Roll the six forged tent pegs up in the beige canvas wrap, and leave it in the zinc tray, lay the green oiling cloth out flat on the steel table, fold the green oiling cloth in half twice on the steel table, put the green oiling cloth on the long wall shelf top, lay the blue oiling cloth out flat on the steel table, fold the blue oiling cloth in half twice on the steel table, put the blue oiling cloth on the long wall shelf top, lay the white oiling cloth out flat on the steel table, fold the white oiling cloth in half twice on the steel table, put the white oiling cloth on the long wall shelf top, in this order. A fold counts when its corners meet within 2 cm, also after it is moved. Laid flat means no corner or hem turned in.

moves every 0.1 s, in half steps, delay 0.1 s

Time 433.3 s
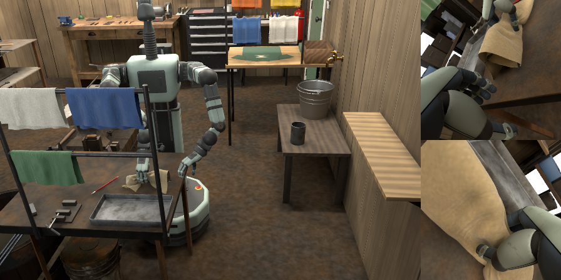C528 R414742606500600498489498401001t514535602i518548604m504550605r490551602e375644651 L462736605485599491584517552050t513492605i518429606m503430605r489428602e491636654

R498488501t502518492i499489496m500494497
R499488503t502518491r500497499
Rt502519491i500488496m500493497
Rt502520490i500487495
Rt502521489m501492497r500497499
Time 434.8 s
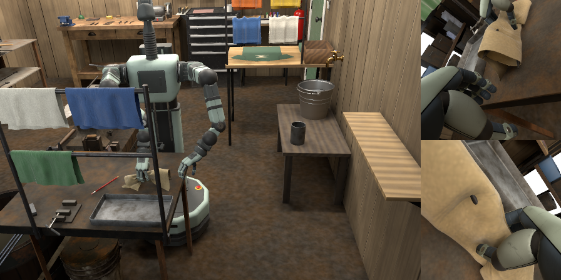C528 R414741606500600498489498401000t514536602i523546604m503549605r490549602e375643651 L462736605485599491584517552050t513492605i518429606m503430605r489428602e491636654

Rt505532479i494482491m501488494r501494498
Ri496480490
Rt506533478r501494498
hold
hold
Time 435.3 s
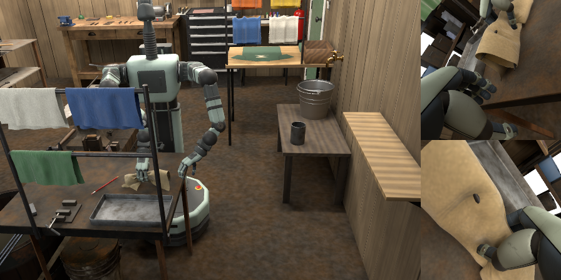C528 R414741606500600498489498401000t513536602i520547604m504549605r490547602e375643651 L462736605485599491584517552050t513492605i518429606m503430605r489428602e491636654

R498496501
R498500501
R497504502
R498506501
R498508501
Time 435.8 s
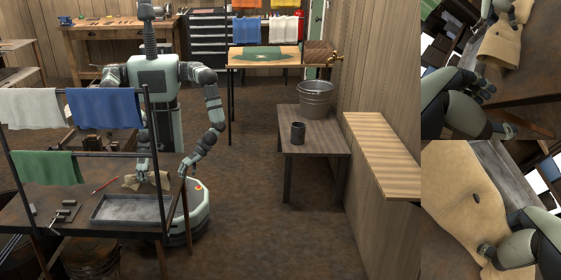C528 R414743606500600498489498401000t513536602i520547604m504549605r490546602e375644651 L462736605485599491584517552050t513492605i518429606m503430605r489428602e491636654

R499510503
R499508503
R498508504
R497508502
R497512502t505532480i497480490
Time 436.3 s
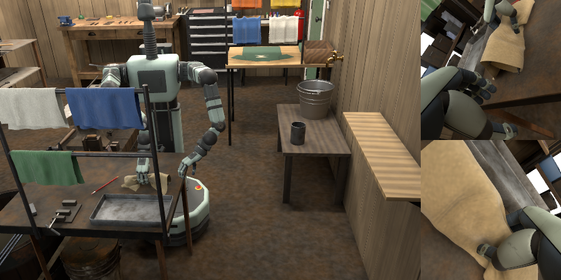C528 R414744606500600498489498401000t513536602i519547604m504548605r490546602e376646651 L462736605485599491584517552050t513492605i518429606m503430605r489428602e491636654

Rt503522488i497486494m500492496r500497499
Rt501503499i498497499m499499499r500503500
R497510502t500492502i500503501m499502500r500505500
Rt500491502m500502500r500505500
Rt499490503i501502501r500504500
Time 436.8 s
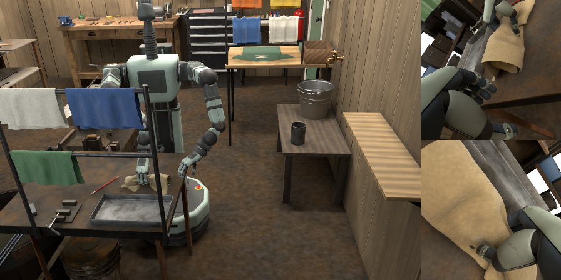C528 R414745605500600498489498401007t513532603i518551605m503551605r490551602e376646651 L462736605485599491584517552050t513492605i518429606m503430605r489428602e491636654

Rt499490502i500502500m500502500r500504500
Rt500494501i500502500m500503500
Rt500497500i500502499
Rt500501500
Rt500502499i500502499m500501499r500501500
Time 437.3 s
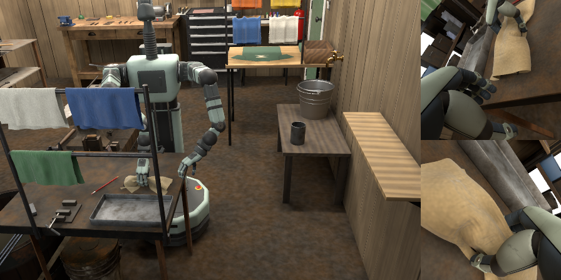C528 R414746606500600498489498401021t512521605i518555605m503555605r490555602e376647651 L462736605485599491584517552050t513492605i518429606m503430605r489428602e491636654

R498498501t500501499i499503500m500501500r500503499
Rm500501500
Ri500501500
Rt500498500i500502500m500503500r500503500
Rm500503500
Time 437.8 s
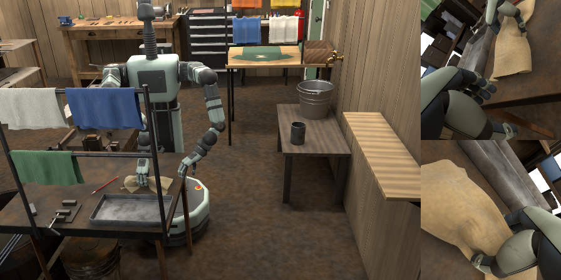C528 R414746605500600498489498401024t512522604i518558605m503557605r490559602e376647651 L462736605485599491584517552050t513492605i518429606m503430605r489428602e491636654

Rt500497500i500502500m500503500r500503500
Rt500496500i500503500m500503500r500504500
Ri500503500r500502500
hold
Rt500498500i500502500m500501500
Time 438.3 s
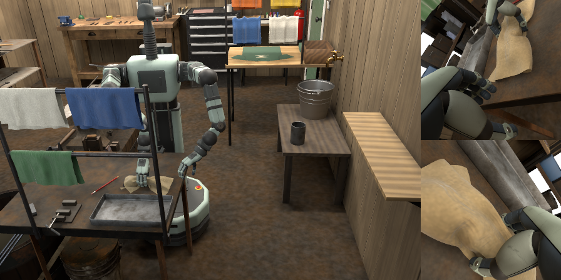C528 R414746605500600498489498401032t512517604i518562605m503562606r490563602e376647651 L462736605485599491584517552050t513492605i518429606m503430605r489428602e491636654

R498498501t500497500i500502500m500502500r500502500
Rm500502500
hold
Rt500498500i500501500m500502500r500502500
Rt500497500i500502500m500503500r500503500
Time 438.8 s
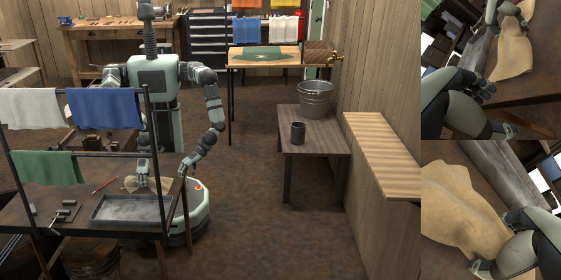C528 R414746605500600498489498401037t512515604i518565605m503564606r490565602e376647651 L462736605485599491584517552050t513492605i518429606m503430605r489428602e491636654

hold
hold
Rt501498500i500502500m500501500
R498498501t501497500i500503500m500503500r500502500
hold
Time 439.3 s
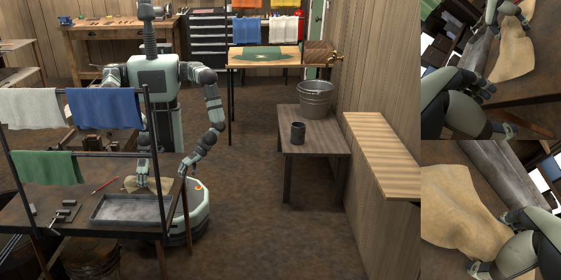C528 R414746605500600498489498401045t513511604i518568605m503568606r490568602e376647651 L462736605485599491584517552050t513492605i518429606m503430605r489428602e491636654

hold
Rt500498500i500501500m500501500r500502500
Rt500497500i500503500m500502500r500503500
R498498501
hold
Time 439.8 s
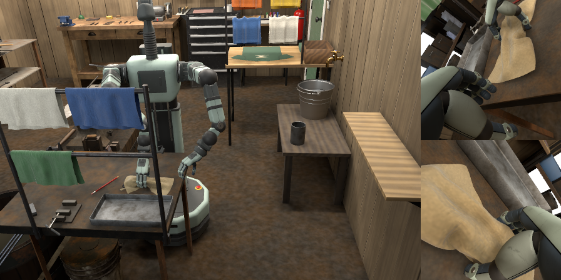C528 R414746605500600498489498401051t513508604i518571605m503571606r489572602e376647651 L462736605485599491584517552050t513492605i518429606m503430605r489428602e491636654

Rt500499500i500501500m500502500r500502500
R498498501t500497500i500502500m500503500r500503500
Rt500498500i500502500
hold
Rt500498500i500502500m500502500r500501500
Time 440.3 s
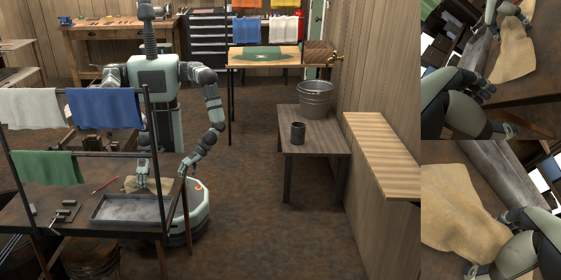C528 R414746605500600498489498401057t513505604i518574605m503574606r489575602e376647651 L462736605485599491584517552050t513492605i518429606m503430605r489428602e491636654

R498496501t500497500i500503500m500503500r500502500
Rt500498500i500502500m500502500
R498496501t500496500i500504500m500504500r500504500
R498494501t500498500i500502500m500502500r500502500
Rt500495500i500505500m500505500r500505500
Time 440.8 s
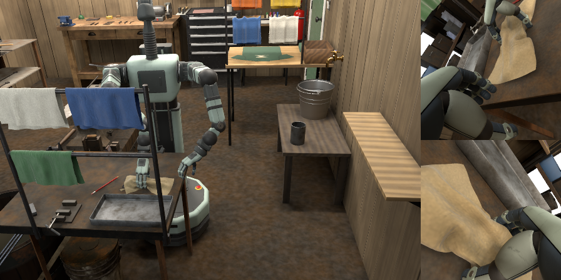C528 R414745605500600498489498401064t513501605i518578605m503578606r489578602e376647651 L462736605485599491584517552050t513492605i518429606m503430605r489428602e491636654

R498494501t500498500i500502500m500502500r500502500
R498494501t500495500i500504500m500505500r500505500
R496492500500498500500t500498500i500502500m500502500r500502500
R494490501501496497500t500495500i500504500m500505500r500505500
R492488502501496497500t500498500i500502500m500502500r500502500
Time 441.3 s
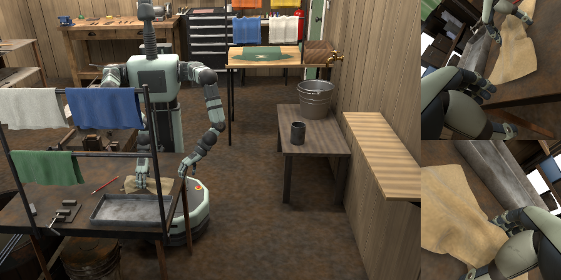C528 R413744604500600498490498401075t513496605i518583605m503583606r489583602e376645651 L462736605485599491584517552050t513492605i518429606m503430605r489428602e491636654

R490488503501496497500t500496499i500504499m500504499r500504500
R489488501501496497500t500498500i500502500r500502500
R489488501502496496500t500496499i500504499m501504500r500504500
R488490502502496496500
R486494503500494496500m500502500
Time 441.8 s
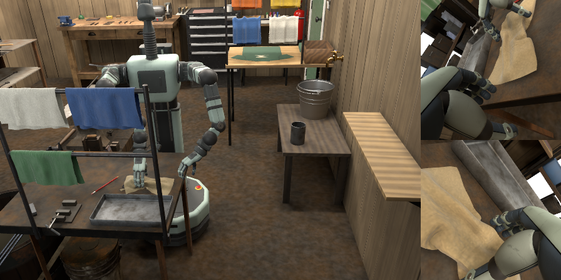C528 R411741605503600500494500400081t512490603i518589604m504589605r489589602e370641651 L462736605485599491584517552050t513492605i518429606m503430605r489428602e491636654

R483496503500492496500
R483498503500490496500
R481496504500490496500
R482498505500492496500
R484498504500494496500
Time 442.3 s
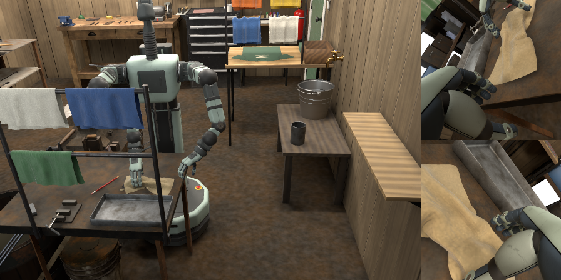C528 R407740605507600500502500400081t512489603i518590604m503590605r489590602e364639651 L462736605485599491584517552050t513492605i518429606m503430605r489428602e491636654

R488498502500496496500
R492498502499496498500
R497498502500498500500
R498498501
hold
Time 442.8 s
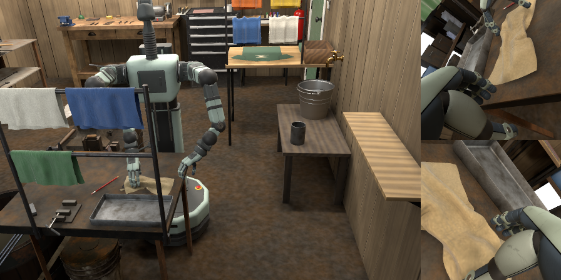C528 R405740605509600500505500400081t512489603i518590604m503590605r489590602e360638651 L462736605485599491584517552050t513492605i518429606m503430605r489428602e491636654

hold
L494496501500498500500m500499500
R497496502503500501500 L487494501501496497500t500502500i500498500m500498500r500499500
R497492502507498501500 L476492498506494494500
R496488500509498500500i500499500 L468490495508490491500t500503500i500497500m500497500r500498500
R493488499510496501500 L459488493510486490500r500497500
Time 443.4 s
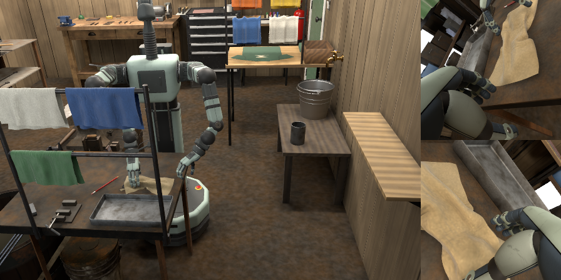C528 R405739605508600504506503400081t512489603i518589604m503590605r489590602e359637651 L459735604488599494582513555053t513493605i518428606m503428605r489428602e486633653

R490488499513496502500t500501500m500499500 L455488493510484490500t500503500i500497500m500497500r500497500
R490490499513496502500 L455490493512484489500t500503500m500497500r500497500
R490490499513498502500r500499500 L458494494511484487500t500503500i500497500m500497500r500497500
R490492499514498504500 L459496493511484487500t500503500i500497500m500497500r500497500
R490494499514496501500 L464498493512484489500t500503500i500497500m500497500r500497500
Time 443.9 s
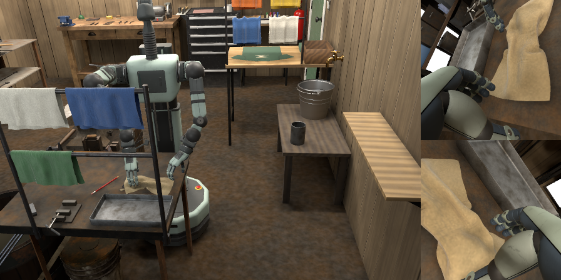C528 R403737605506599514508514401081t513491603i518588604m503589605r489590602e359635651 L449733603498600502575500566061t512497605i518424606m503424605r489424602e475627653

R488496500513496502500 L466498492513486490500t500503500i500497500m500497500r500497500
R486498499513496502500 L467502491511486491500t500503500i500497500m500497500r500497500
R486500499512496500500 L467508491509486492500t500503500i500497500m500497500r500497500
R482500501512496500500 L468512493509486492500t500503500i500497500m500497500r500497500
R481500499510496501500 L471514493510488494500t500503500i500497500m500497500r500497500
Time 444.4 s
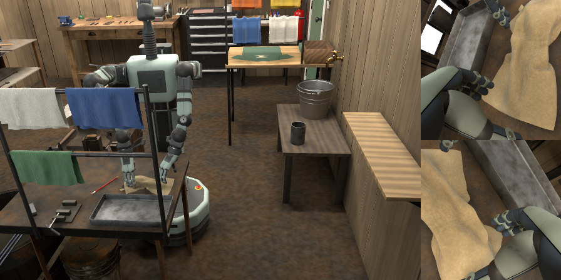C528 R399737604504596527512527404081t513491603i518588604m503589605r489589602e358635651 L439735600506599514564485576072t512503605i518418606m503419605r489418602e463628652

R486500499510496501500 L476518495510488494500t500503500m500497500r500497500
R491502500510496501500 L485518494510488494500t500503500i500498500m500497500r500497500
R496504500508496502500 L492516498508490493500
R498510501505498502500 L497516499
R499514503 L499520503
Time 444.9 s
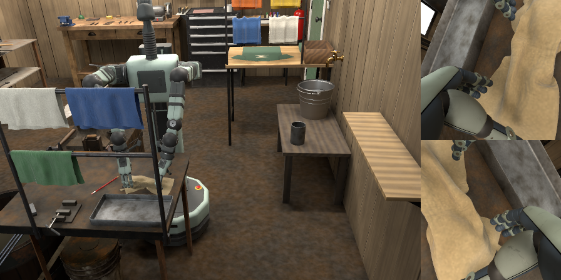C528 R396738604502593536514535408081t513491603i518588604m503589605r489589602e358637651 L435739599510597524555474580080t512507604i518415606m503415605r489414603e458634652

R499518503 L501520502500500500500
R501520502 L501518502
R501516502 L501512502
R499508503 L501506502
R499506503
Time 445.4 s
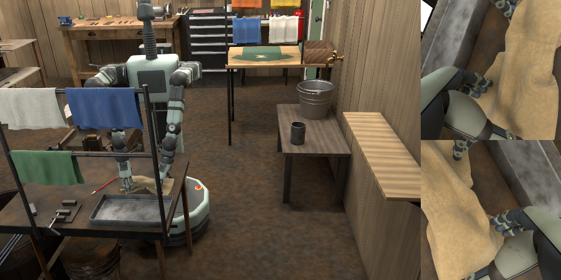C528 R396742604502593536514536408081t513491603i518588604m503588605r489589602e359640651 L435744599510597524554475580079t512507604i518415606m503415605r489414603e458637651

R500504500 L500504500
R499504498 L501504497m500498500
R498504497m500502500 L500502496
R499504494m500504500 L501502493
R498504492 L500502491m500496500
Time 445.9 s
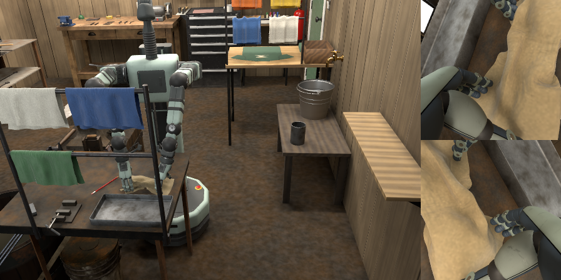C528 R396742603502593536514535407081t513491603i518588604m503586605r489589602e360641650 L435744598510597523554475580079t512507604i518415606m503416605r489414603e458638651

R497504490m500505500 L501502490
R498504488m500506500 L500502488
R497504486 L499502487
R497504486m500507500 L499504487
R498504488 L499504487
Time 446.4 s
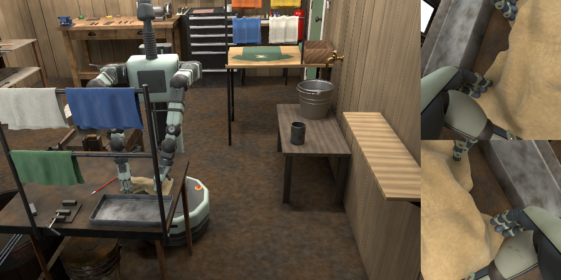C528 R396742599502593536514535407081t513491603i518588604m504587605r489589602e361643650 L434744594510597523555475580080t512507604i518415606m504415605r489414603e458642650

R499504489 L500502488
R498506492m499506499 L501502493m499497500
L500504496
hold
hold
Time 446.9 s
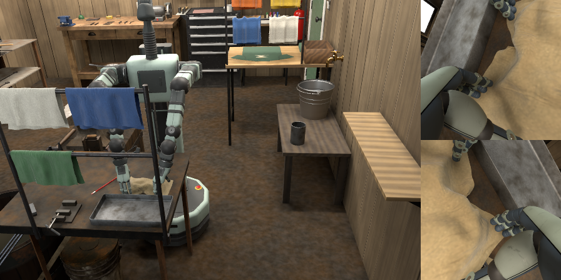C528 R396742596502594535514535407081t513491603i518588604m504588605r489589602e363644650 L434744591510597523555475580080t512507604i518415606m503414605r489414603e458644650

Lm500497500
hold
hold
hold
hold
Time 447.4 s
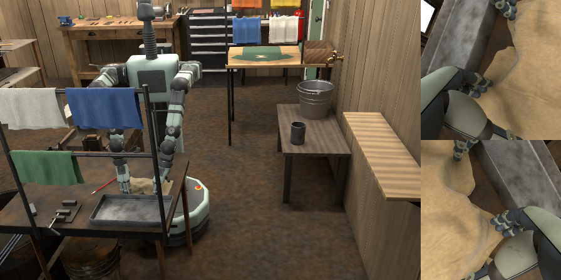C528 R396742596502594535515535407081t513491603i518588604m504589605r489589602e363644650 L434744591510597523555475580080t512507604i518415606m503414605r489414603e458644650

hold
hold
hold
Rm499506499
hold
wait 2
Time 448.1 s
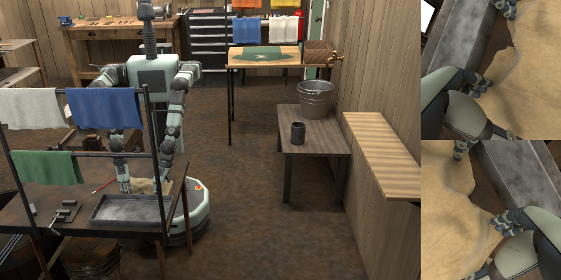C528 R396742596502594535515535407081t513491603i518588604m503589605r489589602e363644650 L434744591510597523555475580080t512507604i518415606m503414605r489414603e458644650

hold
Rm499505500
Rm499504500
hold
hold
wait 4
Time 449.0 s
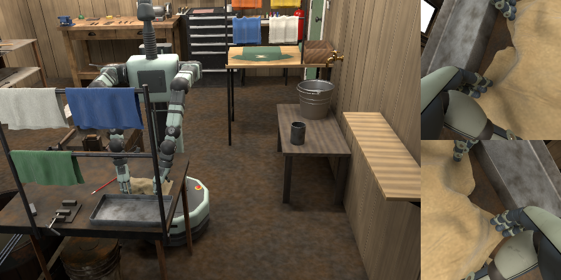C528 R396742596502594535515535407081t513491603i518588604m503589605r489589602e363644650 L434744591510597523555475580080t512507604i518415606m503414605r489414603e458644650

hold
hold
Rm500504500
hold
hold
